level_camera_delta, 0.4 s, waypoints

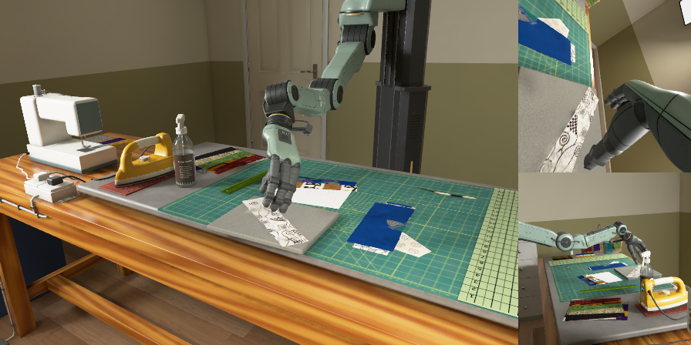R 18 366 903, -37 92 -14, 28 -4 -96, 112, tips 19 -10 148, 28 121 150, 5 122 150, -16 123 146. Camera 454, -1 32 95, 100 4 0

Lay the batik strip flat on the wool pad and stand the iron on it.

R466426534491535492494t500504501i500497501m500498500r500498500
